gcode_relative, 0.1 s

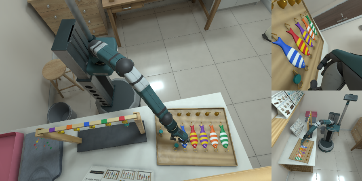R 610 -526 871, -9 -43 -90, 98 -22 0, 20, tips 16 23 106, 17 72 108, 6 43 74. Base. Camera 449 -624 1908, -12 39 -91, 99 8 -10

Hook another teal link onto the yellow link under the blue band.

G91 G1 X-1.5 Y-2.9 Z-7.2 A0.2 B0.1 C-0.3 S19.8
